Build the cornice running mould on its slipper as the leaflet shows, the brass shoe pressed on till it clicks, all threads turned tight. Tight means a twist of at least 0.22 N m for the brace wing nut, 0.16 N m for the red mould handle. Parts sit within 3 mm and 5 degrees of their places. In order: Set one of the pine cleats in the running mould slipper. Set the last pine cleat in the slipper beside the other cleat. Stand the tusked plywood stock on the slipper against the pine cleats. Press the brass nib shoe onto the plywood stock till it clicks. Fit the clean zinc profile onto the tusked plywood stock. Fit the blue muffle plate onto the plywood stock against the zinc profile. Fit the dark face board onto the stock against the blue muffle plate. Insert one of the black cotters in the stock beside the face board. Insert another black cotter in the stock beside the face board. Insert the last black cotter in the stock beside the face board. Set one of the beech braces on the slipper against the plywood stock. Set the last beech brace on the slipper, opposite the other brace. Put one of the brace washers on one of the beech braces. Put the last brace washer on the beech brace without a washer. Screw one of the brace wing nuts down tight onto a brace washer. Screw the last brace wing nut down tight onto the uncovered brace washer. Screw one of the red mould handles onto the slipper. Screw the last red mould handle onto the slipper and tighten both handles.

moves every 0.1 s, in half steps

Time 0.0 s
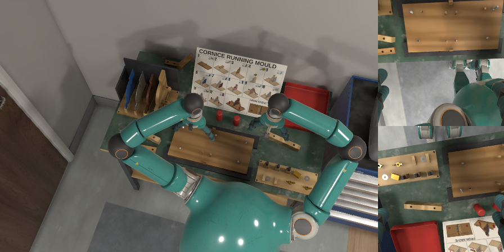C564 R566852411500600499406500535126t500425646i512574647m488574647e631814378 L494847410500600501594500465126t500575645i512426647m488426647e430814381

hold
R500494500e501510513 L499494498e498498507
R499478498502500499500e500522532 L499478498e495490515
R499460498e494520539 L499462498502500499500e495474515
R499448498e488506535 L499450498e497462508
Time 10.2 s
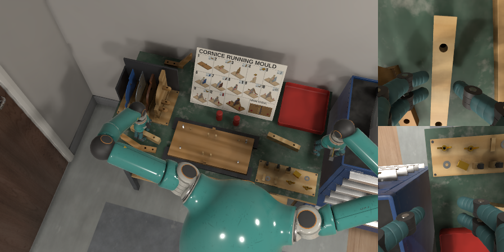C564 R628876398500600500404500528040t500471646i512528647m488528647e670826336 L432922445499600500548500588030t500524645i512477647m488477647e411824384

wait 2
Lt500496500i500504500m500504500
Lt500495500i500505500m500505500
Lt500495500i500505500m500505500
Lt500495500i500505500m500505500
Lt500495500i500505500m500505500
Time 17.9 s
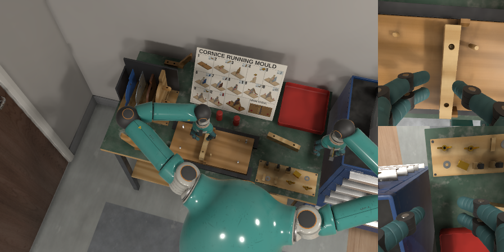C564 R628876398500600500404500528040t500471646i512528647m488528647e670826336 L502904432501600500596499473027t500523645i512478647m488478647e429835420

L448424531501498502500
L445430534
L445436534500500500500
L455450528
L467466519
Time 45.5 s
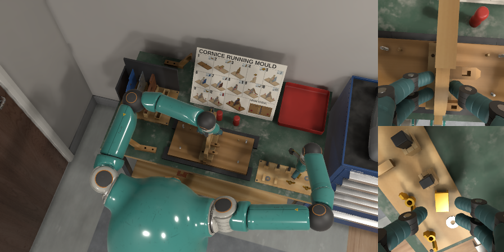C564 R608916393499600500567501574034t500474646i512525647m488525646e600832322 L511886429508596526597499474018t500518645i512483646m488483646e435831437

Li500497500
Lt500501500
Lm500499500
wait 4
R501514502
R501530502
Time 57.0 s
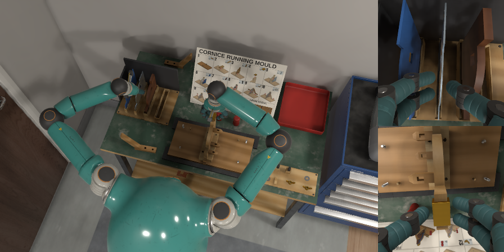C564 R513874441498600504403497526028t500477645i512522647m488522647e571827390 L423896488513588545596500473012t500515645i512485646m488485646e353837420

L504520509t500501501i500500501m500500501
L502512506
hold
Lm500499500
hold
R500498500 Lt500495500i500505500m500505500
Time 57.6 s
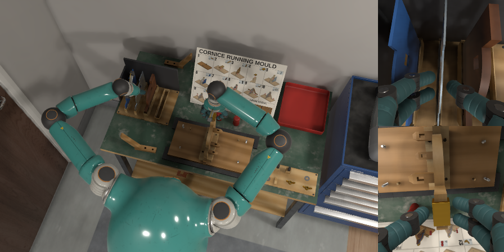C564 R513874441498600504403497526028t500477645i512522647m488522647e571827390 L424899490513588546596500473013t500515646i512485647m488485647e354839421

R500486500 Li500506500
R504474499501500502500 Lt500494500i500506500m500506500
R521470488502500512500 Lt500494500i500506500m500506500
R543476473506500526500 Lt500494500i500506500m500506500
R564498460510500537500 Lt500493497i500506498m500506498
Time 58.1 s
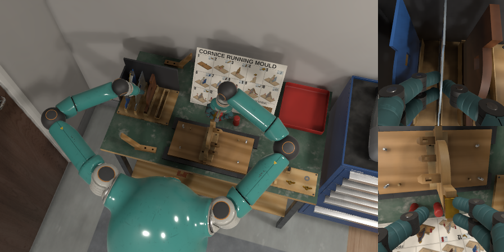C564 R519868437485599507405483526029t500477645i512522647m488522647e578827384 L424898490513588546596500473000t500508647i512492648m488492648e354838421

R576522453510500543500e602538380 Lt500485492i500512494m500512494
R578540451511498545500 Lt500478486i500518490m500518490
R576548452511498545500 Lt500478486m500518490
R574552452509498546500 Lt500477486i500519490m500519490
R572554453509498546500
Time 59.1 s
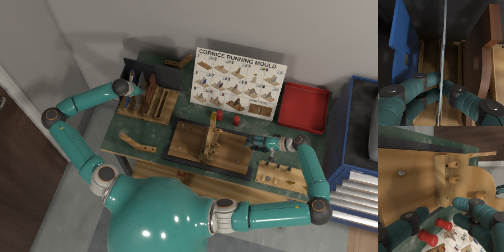C564 R555894414420555523447417515029t500477645i512522647m488522647e602839329 L424898490513588546596500473000t500507645i512494646m488494646e354838421

R533534479505498519500 L500480500
R515518488502498510500 L500468500
L500460500
R500500500 L500464500
R500500500500500500500 L500476500
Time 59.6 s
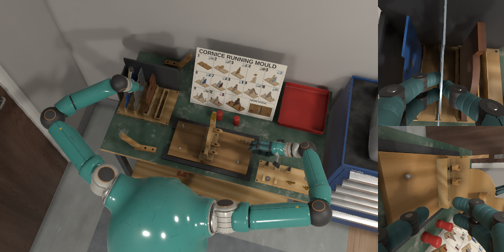C564 R558897412416549523452413513029t500477645i512522647m488522647e602841328 L424890490513588546596500473000t500507645i512494646m488494646e354836421

L499490498
hold
hold
hold
R499500498t500504500i500495500m500495500 L507476495
R497500497499500498500 L513448491
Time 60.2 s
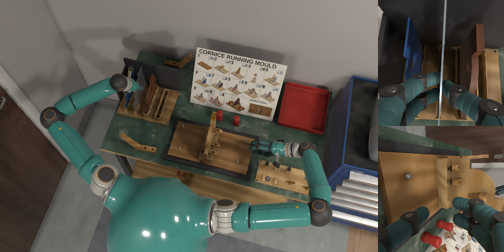C564 R558897412416549523452413513027t500477645i512522647m488522647e602841328 L424888489512588545596500473000t500507645i512494646m488494646e354835421

Rt500504500i500495500m500495500 L525420486e515472505
R499500498t500504500i500495500m500495500 L527410481501500502500e517468506
Rt500504500i500495500m500495500 L529402480e523470510
Rt500504500i500495500m500495500 L531404480e526470511
Rt500504500i500495500m500495500 L541414473501500502500
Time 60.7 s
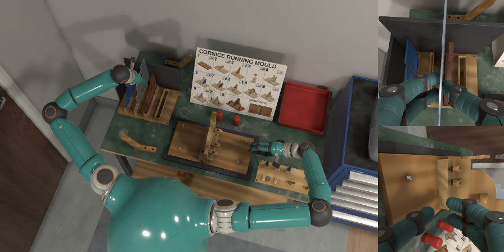C564 R557897411416550523452413513013t500484645i512514647m488514647e602841328 L431864484512588546596501473000t500507645i512494646m488494646e359828423

Rt500504500i500495500m500495500 L551430465
Rt500504500i500495500m500495500 L568456454500500504500
Rt500504501i500495500m500495500 L581474448
Rt500504501i500495500m500495500 L587484443501500504500
Rt500505500i500496500m500495500 L587484441501500504500e572474526
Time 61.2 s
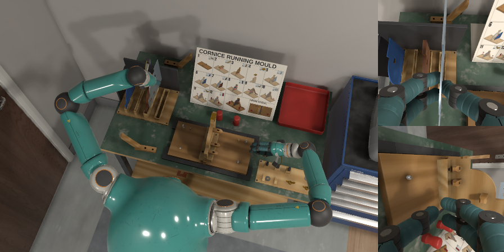C564 R557897411416550523452413513000t500490646i512507647m488507647e602840328 L450852472510588546596504473000t500507645i512494646m488494646e374822430

Ri500499500m500499500 L587484441501500504500e574470521
Rt500507497i500495498m500495498 L587484443501500504500
Rt500514493i500488495m500489495 L587482443
Rt500520488i500482491m500483491 L585482444501500502500
Ri500485492 L585484444501500504500e590468500
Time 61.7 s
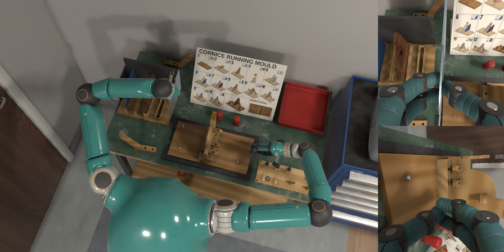C564 R557897411416550523452413513000t500497644i512502645m488502645e602840328 L474847456507588548596507474000t500507645i512494646m488494646e397814434

Rt500511494i500491495m500491495 L587484443e592452484
Rt500504498i500497498m500497498 L587482441501500502500e591452476
Rt500498501i500501501m500501501 L587482441501500502500e593466475
L587482443501500504500
Rt500499500 L585482444
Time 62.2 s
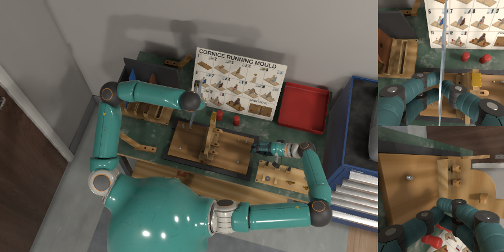C564 R557897411416550523452413513000t500495644i512503646m488503646e602841328 L497843440504587548596510474000t500507645i512494646m488494646e423804428

L587482443503500501500
L587484443503500501500
L587494443501502504500
L582510445
L566536455503500501500
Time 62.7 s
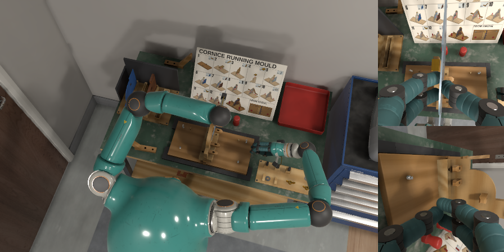C564 R557897411416550523452413513000t500494644i512503646m488503646e602841328 L520841425502587549596513474000t500507645i512494646m488494646e448802416

L550562468
L530584482
Rt500501500 L514598492
L506604498500500500500
L505604496
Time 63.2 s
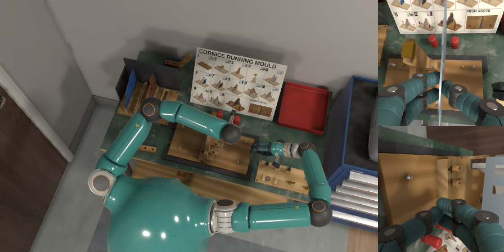C564 R557897411416550523452413513000t500494644i512503646m488503646e602841328 L528864420501587550596514474000t500507645i512494646m488494646e457812416

Ri500499499 L505600496
L505594496
L504574499
L504552499
L501526497
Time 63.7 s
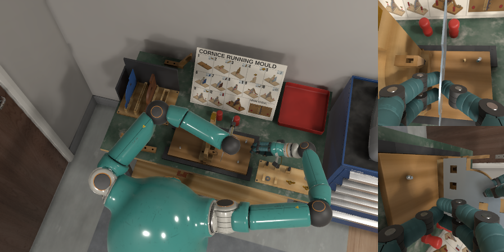C564 R557897411416550523452413513000t500495644i512503646m488503646e602840328 L529886419501586550596514474000t500507645i512494646m488494646e460823419

Rt500501500 L499508498
L500500500
hold
Rm500499499 L500498500501500502500
L494498502502498506500
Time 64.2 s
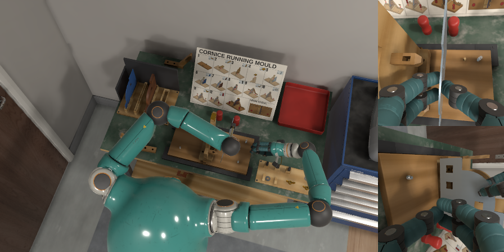C564 R557897411416550523452413513000t500495645i512503646m488503646e602840328 L529887419501586550596514474000t500507645i512494646m488494646e461823419

L489498504503496507500
L488498507503494507500
L490498506503496507500
L491500504
Rt500501500 L490500502t500478488
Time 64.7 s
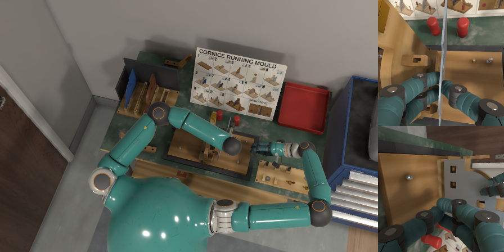C564 R557897411416550523452413513000t500495645i512503646m488503646e602841328 L526887420494585552595520477000t500507645i512494646m488494646e461823418

L486500503
L484498504
L482498505
L481500505
L479500506
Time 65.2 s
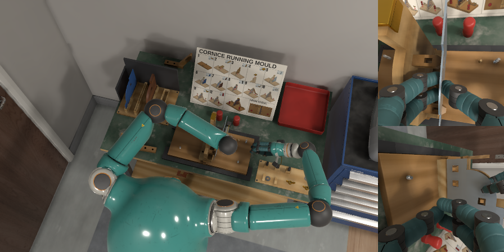C564 R557897411416550523452413513000t500495645i512503646m488503646e602841328 L522887421494585552595520477000t500507645i512494646m488494646e458822421

L479500506
L484500504
L490498502
L494498500
L498500501
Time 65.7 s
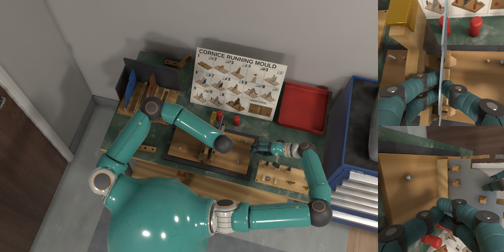C564 R557897411416550523452413513000t500495645i512503646m488503646e602841328 L518887422494585552595520477000t500507645i512494646m488494646e455821423

hold
hold
Lt500483491i500515492m500514493
Lt500494497i500505498m500505498
Lt500501500i500499500m500499500
Lt500502500i500498500m500498500
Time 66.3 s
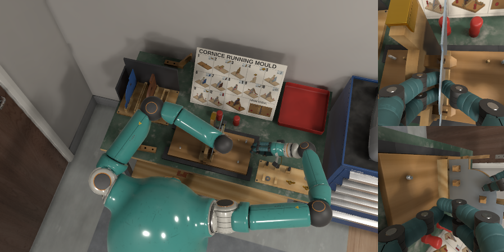C564 R557897411416550523452413513000t500495645i512503646m488503646e602841328 L518887422494585552595520477000t500508645i512493647m488493647e455821423

Lt500503500i500497500m500497500
Lt500504500i500496500m500496500
Lt500506500i500494500m500493500
Li500496500m500493500
Lm500493500
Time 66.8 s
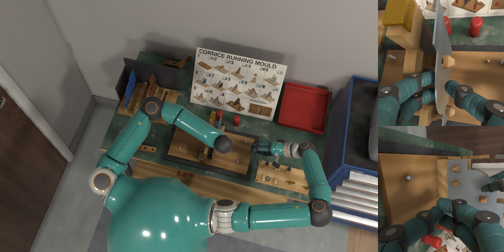C564 R557897411416550523452413513000t500495645i512503646m488503646e602841328 L518887422494585552595520477010t500514645i512487647m488487646e455821423

Lt500501500
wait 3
Lm500499501
Lm500500501
hold
hold
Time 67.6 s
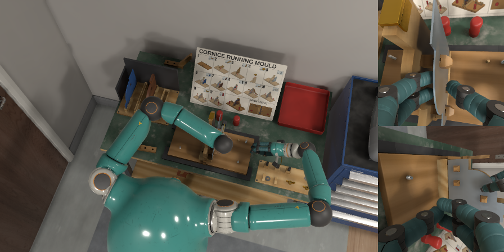C564 R557897411416550523452413513000t500495645i512503646m488503646e602841328 L518887422494585552595520477013t500515645i512486647m488484647e455821423

R481494505 L501486491t500504500i500496499m500496500
R457486512 L499470485m500495500e498476490
R434482519499500498500 L486452492i500497500m500497500
R421482522 L469442508
R413490525499500498500 L441460531497500497500m500501500
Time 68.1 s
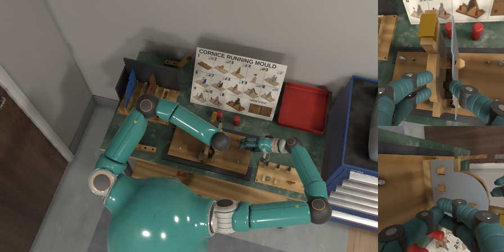C564 R542893415417551522451414513000t500495645i512503646m488503646e602841330 L514876422495585552595520477021t500519645i512482647m488481647e451815422

R414498527499500498500 L419486551
R416508526 L407502559497500497500
R425514522499502498500 L405506560498500494500
R440514517 L405508558498500494500
R455510511 L406508557497500497500
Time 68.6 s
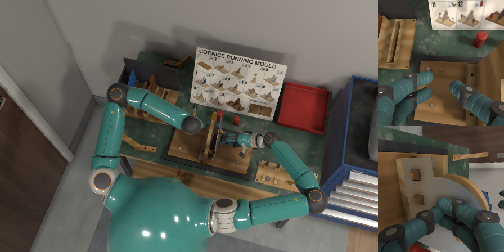C564 R523895421418552522450415514000t500495645i512503646m488503646e602849341 L489877438499587550596515476020t500519645i512482647m488482647e423815434

R467506508 L406506557497500497500e383506513
R471502507 L407506559497500497500
R473498508 L407506559497500497500
R475498507 L406506557496500495500
R481498505 L406506557498502494500
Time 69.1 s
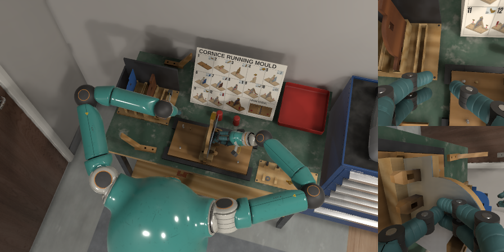C564 R515896423418552522450415514000t500495645i512503646m488503646e601851346 L464878454503588547596510475020t500519645i512482647m488482647e391819435

R482498505 L406508557499502496500
R488498502 L409510559499500496500e402516463
R494500500 L409510559498500494500e408516456
R500500500 L407512559498500494500e416518453
R506500498 L406516557497500497500e426516453
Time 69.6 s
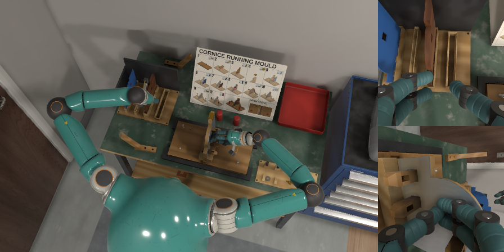C564 R513895424418552522450415514000t500495645i512503646m488503646e601852348 L438881470507589545597506475020t500519645i512482647m488482647e364825425

R527500492e504488483 L407516559499500496500e435514454
R553500486e506482466 L409518559498500494500e444514455
R576498479e506478455 L412516555498500494500
R593498475 L417518551499500496500
R603498471 L434516540499502498500
